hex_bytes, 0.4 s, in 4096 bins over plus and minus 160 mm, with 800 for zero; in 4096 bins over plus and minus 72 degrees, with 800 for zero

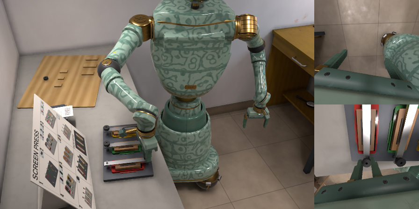R -39 883 814, 0 100 0, -36 0 93, 24. L 572 1217 1361, 0 100 -1, -100 0 -2, 110. Base. Camera 1744, 0 61 79, 100 0 0

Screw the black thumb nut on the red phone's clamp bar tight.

8027FD804802802579A66800800800800800800000800800800
